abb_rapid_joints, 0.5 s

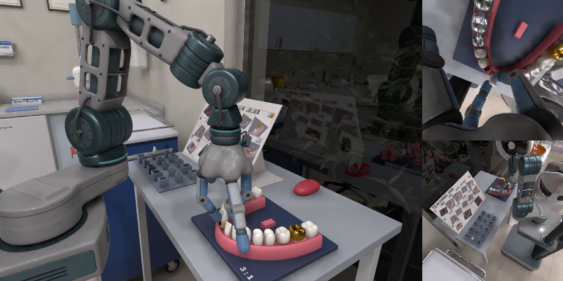R joints -36 87 8 121 0 51 56, 393 -149 79, 0 0 -100, -29 -96 0, 160, tips 0 -126 136, 14 0 159, 0 125 137, -14 0 159. Torso joints 590. Base. Camera 142 -542 383, 46 83 -30, 87 -49 0
MoveAbsJ [-35.9,87.4,7.6,121.2,-0.4,51.1,55.7], vmax, fine, tool0;
g_MoveTo 160.4;
Set_thumb [0.0,-125.9,135.8];
Set_index [14.2,0.0,159.1];
Set_middle [0.0,125.0,136.5];
Set_ring [-14.1,0.0,159.3];
Set_torso [590.4];
Set_base [0.0,0.0,0.0];

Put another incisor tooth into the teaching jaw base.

MoveAbsJ [-35.9,87.4,10.5,123.1,-0.4,46.1,55.7], vmax, fine, tool0;
Set_index [2.2,0.0,153.5];
Set_middle [0.0,125.3,136.1];
Set_ring [-3.0,0.0,154.2];
